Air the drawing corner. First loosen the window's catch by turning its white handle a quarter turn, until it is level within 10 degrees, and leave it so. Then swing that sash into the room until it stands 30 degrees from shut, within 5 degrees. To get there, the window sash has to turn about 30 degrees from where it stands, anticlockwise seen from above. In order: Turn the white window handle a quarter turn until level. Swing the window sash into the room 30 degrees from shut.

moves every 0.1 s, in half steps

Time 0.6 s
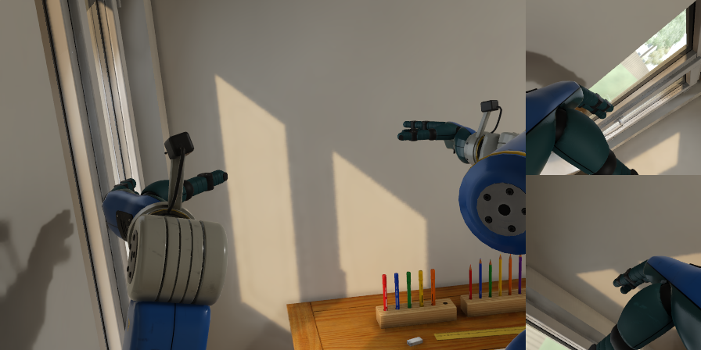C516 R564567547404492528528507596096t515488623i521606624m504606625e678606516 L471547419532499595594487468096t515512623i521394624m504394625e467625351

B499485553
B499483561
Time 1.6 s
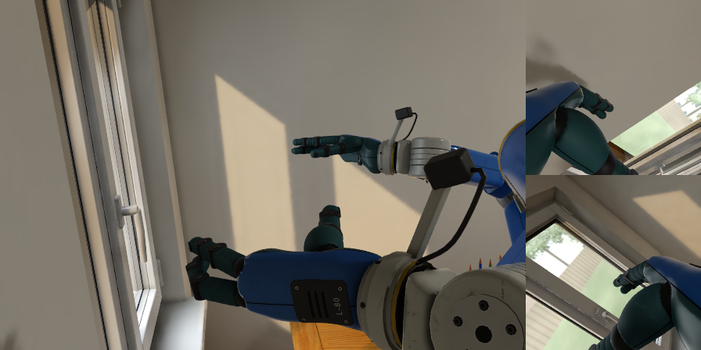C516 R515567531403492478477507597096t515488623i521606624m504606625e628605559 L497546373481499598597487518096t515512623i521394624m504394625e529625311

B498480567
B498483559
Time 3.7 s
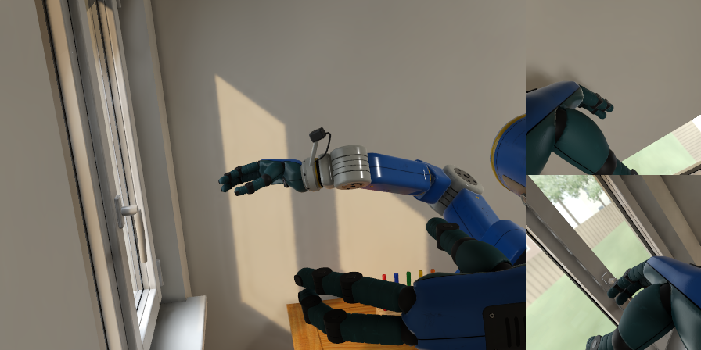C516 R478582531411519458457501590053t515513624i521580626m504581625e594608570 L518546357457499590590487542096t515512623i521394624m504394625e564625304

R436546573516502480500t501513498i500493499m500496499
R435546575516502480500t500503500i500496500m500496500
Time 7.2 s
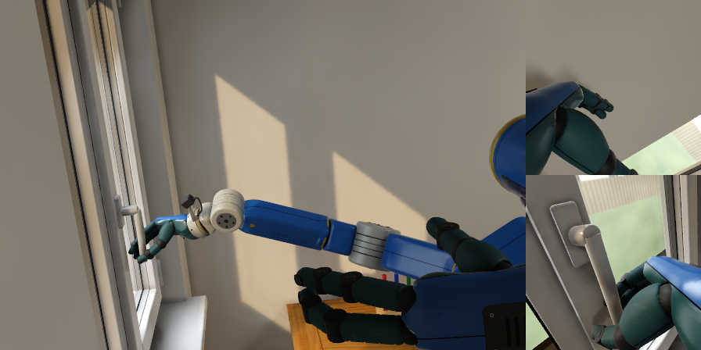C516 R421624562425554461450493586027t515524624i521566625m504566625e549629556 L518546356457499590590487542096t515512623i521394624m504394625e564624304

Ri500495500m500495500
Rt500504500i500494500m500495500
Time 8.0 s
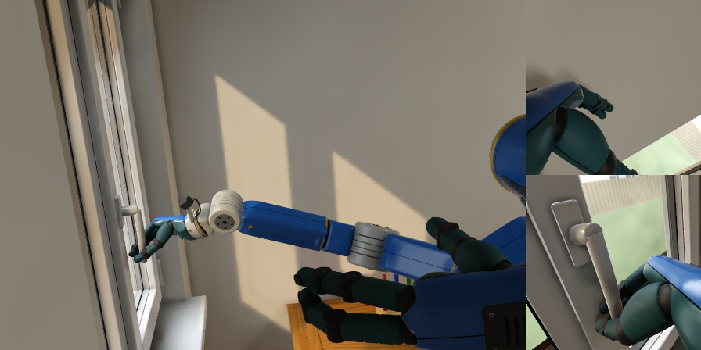C516 R420625563425554463450490586005t515534624i521553626m504554626e548629556 L518546357457499590590487542096t515512623i521394624m504394625e564624304

R502492534524500505500t500505500i500499499
R503488547531500508500t500503499i500496498m500499499
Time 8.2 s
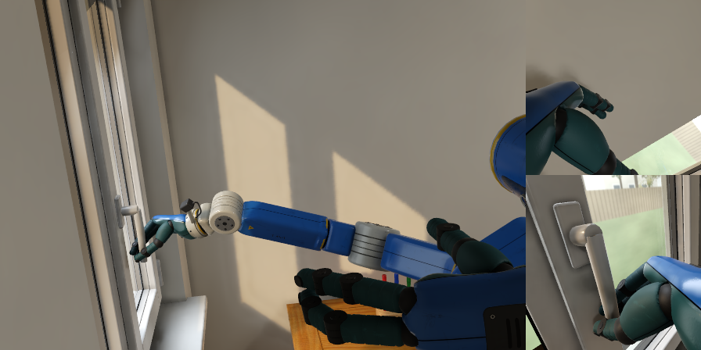C516 R420624565424556467450482585010t516528626i521552625m504555625e549629556 L518546356457499590590487542096t515512623i521394624m504394625e564624304

R502482559535500508500t501519494i499489496m500494498
R502476571539500508500t502535487i498481492m500490496
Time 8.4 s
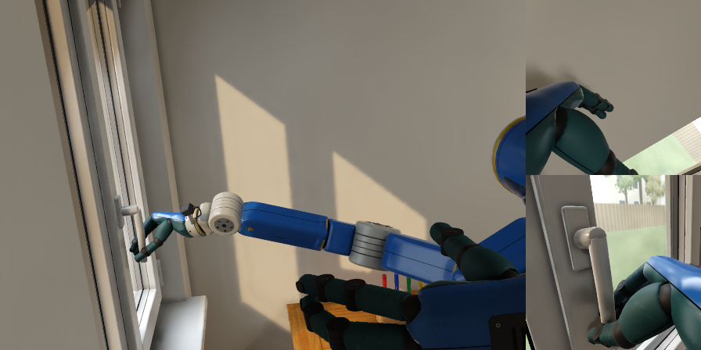C516 R419623567423558473449470581014t518519627i521545623m504551624e549629556 L518547354457499590590487542096t515512623i521394624m504394625e564624304

R505468579539500508500t502546482i498481491m501490495
R506460589539500508500i499488494m501494497
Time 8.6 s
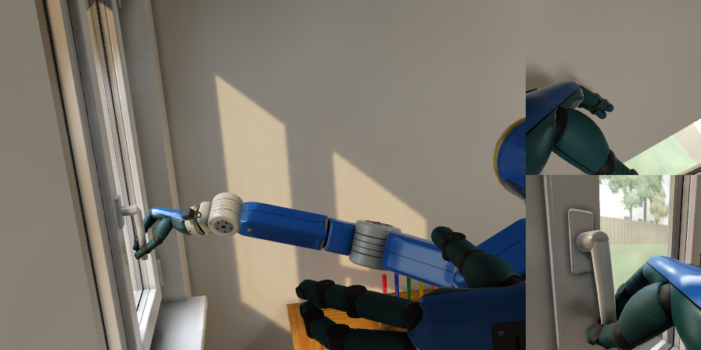C516 R418621571422560481450458575005t517520626i520536619m505544620e549628556 L518547353457498590590486542096t515512623i521394624m504394625e565624304

R508454587537500510500i499494496
R510448576539498510500i499494496
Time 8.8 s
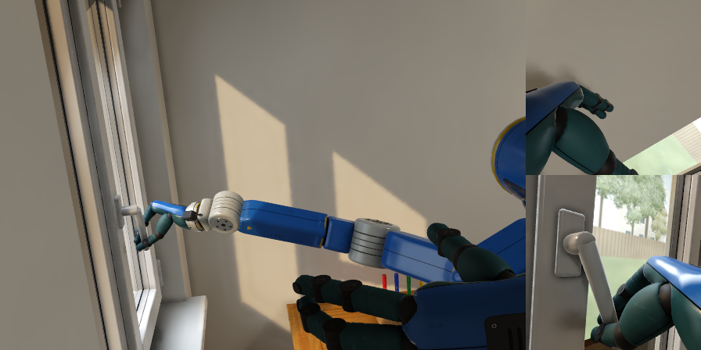C516 R418620576421560487450450571002t515523626i520537620m505543620e549627556 L518547354457499590590486542096t515512623i521394624m504394625e565624304

R512446558539496510500
R511442547539496508500t504542484
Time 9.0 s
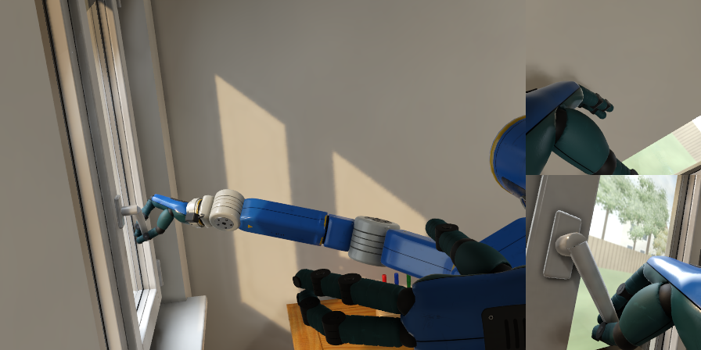C516 R418617581419559495451437560001t515525625i520538620m505544620e549626557 L518546356457499590590487542096t515512623i521394624m504394625e565624304

R511438542539496508500
R512436538539496508500
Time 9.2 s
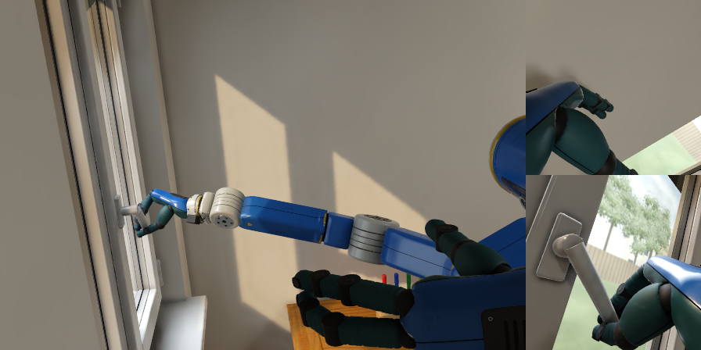C516 R418613583418558503451428550001t515525625i520538620m505544620e549625557 L517546356457499590590487542096t515512623i521394624m504394625e564624304

R513434532539494508500
R513432526539494508500
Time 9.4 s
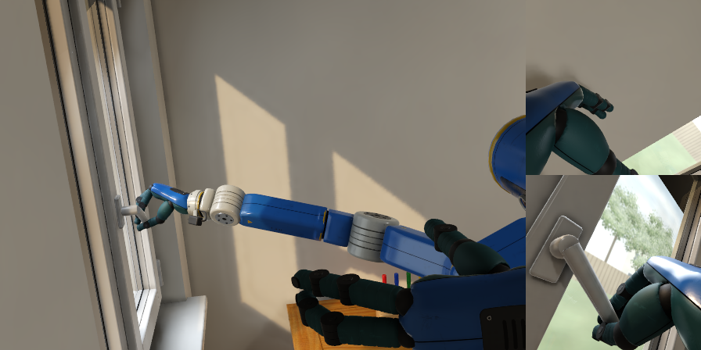C516 R418611585417556507452423542001t515525625i520538620m505544620e549623556 L517546356457499590590487542096t515512623i521394624m504394625e564624304

R512430519540494506500
R513430511540494506500
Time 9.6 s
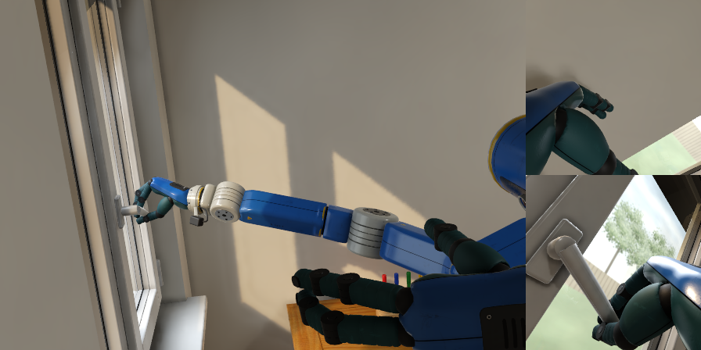C516 R418606587416553515452416527000t515525625i520538620m505544620e549621556 L518546356457499590590487542096t515512623i521394624m504394625e564624304

R513428506540492506500
R514430500538492506500
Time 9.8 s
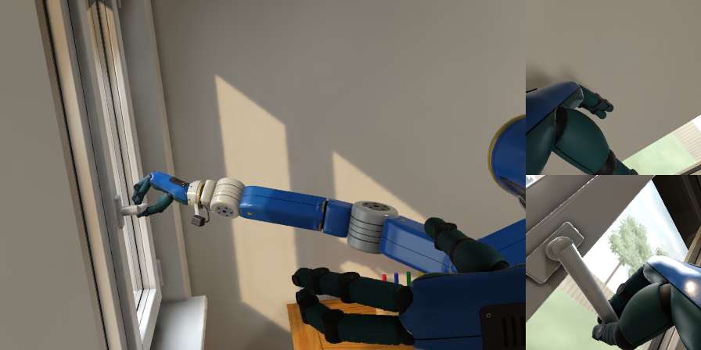C516 R417604587416550519452414517000t515525625i520538620m505544620e549618556 L518546357457499590590487542096t515512623i521394624m504394625e564624304

R514434498532494506500
R515442494526496505500
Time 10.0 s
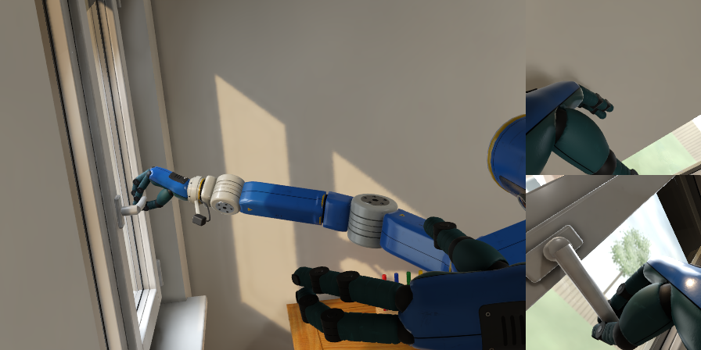C516 R417600588415547523453412506000t516526625i520538620m505544620e549614555 L518546357457499590590487542096t515512623i521394624m504394625e564624304

R515448492516496504500
hold
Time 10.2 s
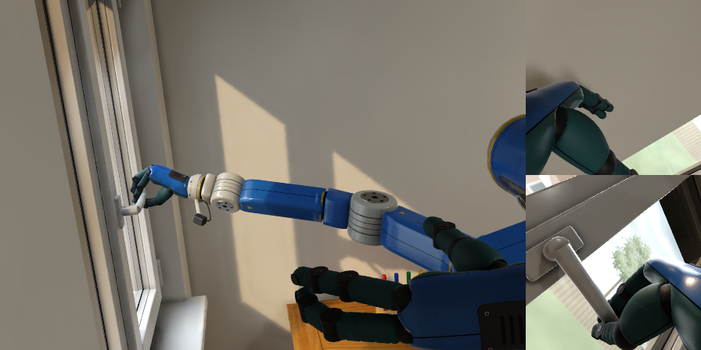C516 R418599588415545526453412499000t516526625i520538620m505544620e549612555 L517546357457499590590487542096t515512623i521394624m504394625e564624304

hold
hold
R525472495500494504500
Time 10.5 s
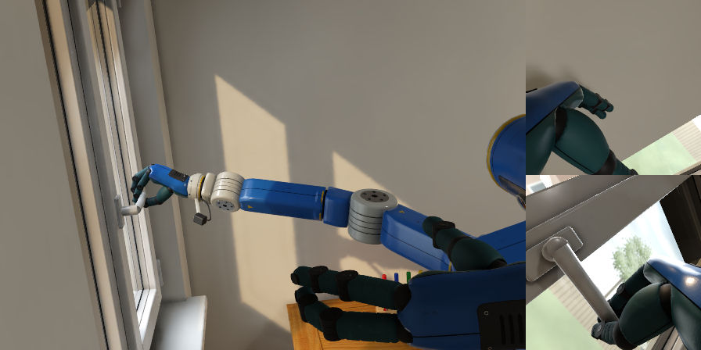C516 R418598588415545526453412499000t517526625i520538620m505544620e549611555 L517546357457499590590487542096t515512623i521394624m504394625e564624304

R536482500499492506500
R552492506499488506500
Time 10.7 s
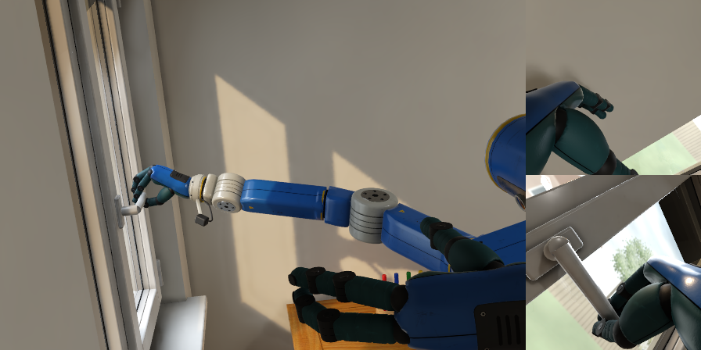C516 R418599588413544523454411498000t517530625i520541622m505545621e551611556 L517546357457499590590486542096t515512623i521394624m504394625e564624304

R567500513499486508500
R580498521499482508500t502533486i498486492m500496498
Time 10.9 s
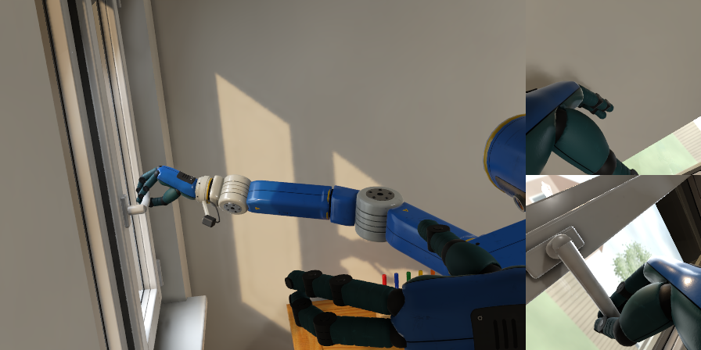C516 R422600589411542520457410496000t517534624i521544623m505547622e555612559 L517547356457499590590486542096t515512623i521394624m504394625e564624304

R587496528497478510500t502531487i498484491m500495497
R587492534497474510500t502529488i497482490
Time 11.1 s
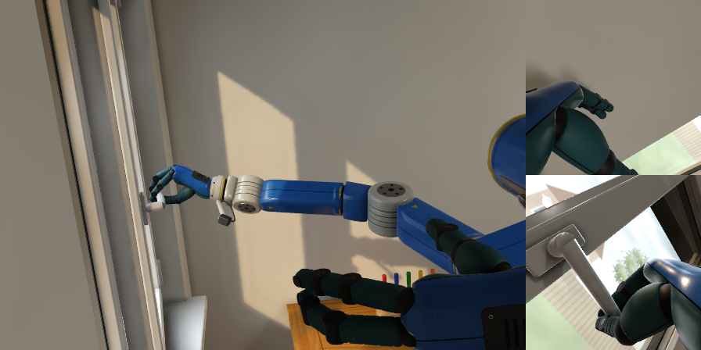C516 R428600590410540515459409494000t517535624i521545623m505547622e561610562 L518546356457499590590487542096t515512623i521394624m504394625e564625304

R582494537497474510500
R576494541497476508500
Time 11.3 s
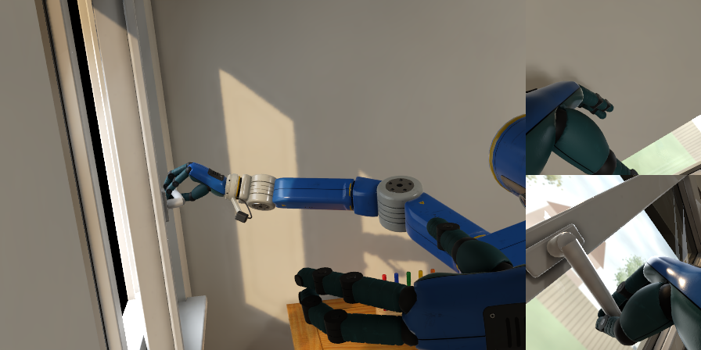C516 R437600594407536505464407491000t516535624i521545623m506547622e566609564 L518546357457499590590487542096t515512623i521394624m504394625e564625304

R570494542495478508500
R560492539495480506500
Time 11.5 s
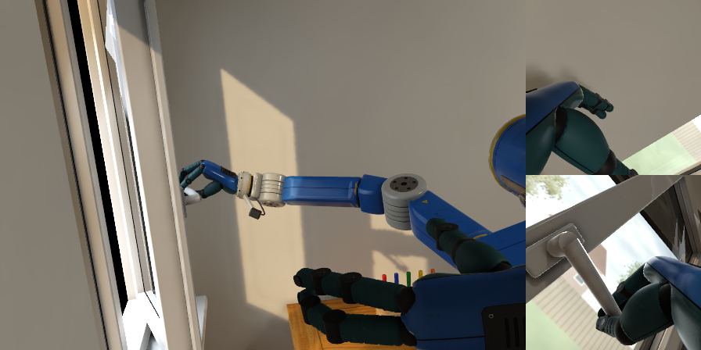C516 R442600596406534499466407490000t516535624i521545623m506547623e569609565 L518546356457499590590487542096t515512623i521394624m504394625e564625304

R550492536495482506500
R537492530497486506500
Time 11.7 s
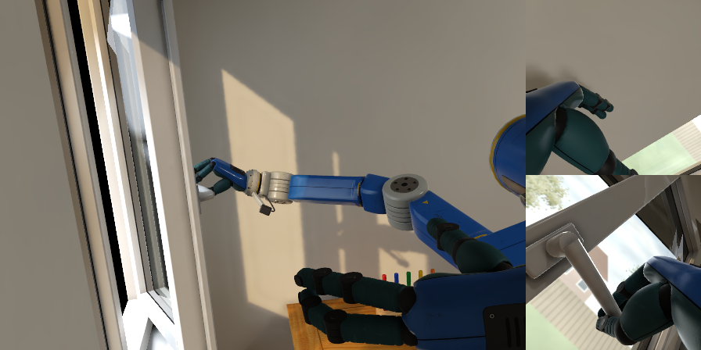C516 R448600599406533493468406489000t516535624i521545623m506547623e569609565 L518546356457499590590487542096t515512623i521394624m504394625e564625304

R528492523498490504500t504528488i497481489m499494496
R517492514
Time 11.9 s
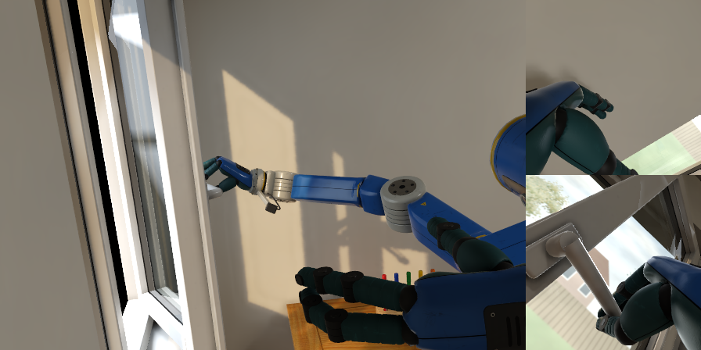C516 R451600602406531487471405488000t516535624i521545623m506547623e568610565 L518546357457499590590487542096t515512623i521394624m504394625e564625304

R509492509500500502500
hold
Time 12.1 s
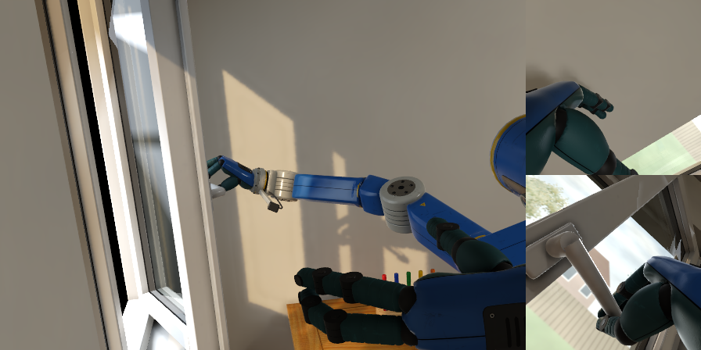C516 R452600603406531487471405488000t516535624i521544623m504547623e568610565 L518546356457499590590487542096t515512623i521394624m504394625e564625304

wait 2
R502494504t502515495i499490495m500497498
Rt500501500i500499500m500499500
R504494504t500498500i501502500m500502500
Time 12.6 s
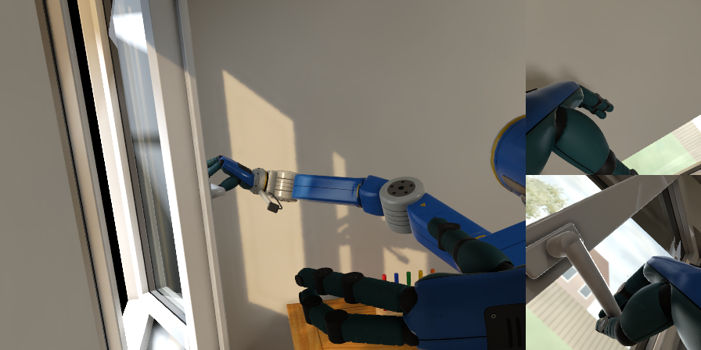C516 R452600602406530487471405488000t515533624i520546624m504547623e567611565 L518546356457499590590487542096t515512623i521394624m504394625e564624304

R506494505t500497500i501504500m500505500
R509492505t500491500i501517502m500515501
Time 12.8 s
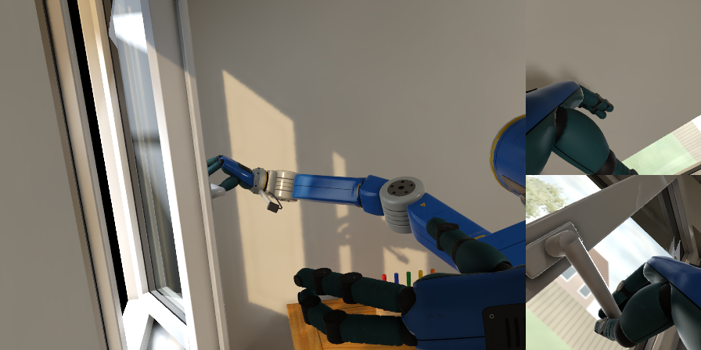C516 R452600603406530487471405488003t516531624i521547623m504551623e568610565 L518546356457499590590487542096t515512623i521394624m504394625e564624304

R520490504t500477499i501533502m500529502
R538484504t500473499i501531501m500528501
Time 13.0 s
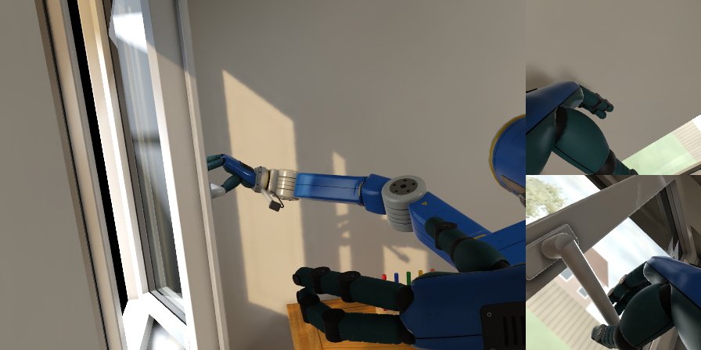C516 R454599604405530487471405488035t516519624i522568626m504569625e569610566 L518546357457499590590487542096t515512623i521394624m504394625e564625304

R556480506t500485500i500520500m500517501
R578472509t499497500m500509500
